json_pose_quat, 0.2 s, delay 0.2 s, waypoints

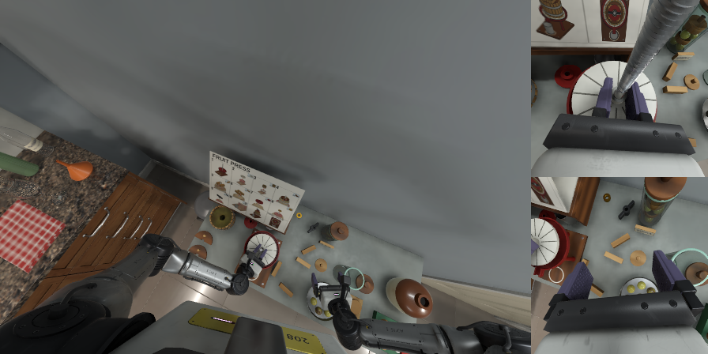R 146 -246 239, 62 14 -77, 23 -97 0, 94. L 193 26 150, 78 -38 -49, -44 -90 0, 23. Base. Head 11 69. Camera 215 11 1022, 36 7 -93, 19 -98 0
{"right": {"position": [0.146, -0.246, 0.239], "rotation": [0.039, -0.934, -0.107, -0.339], "gripper": 0.094}, "left": {"position": [0.193, 0.026, 0.150], "rotation": [0.113, 0.842, -0.197, 0.490], "gripper": 0.023}, "base": [0.000, 0.000, 0.000], "head": [0.195, 1.199]}

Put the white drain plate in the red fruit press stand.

{"right": {"position": [0.146, -0.247, 0.240], "rotation": [0.038, -0.935, -0.105, -0.336]}, "left": {"position": [0.193, 0.026, 0.120], "rotation": [0.113, 0.843, -0.194, 0.489], "gripper": 0.000}}
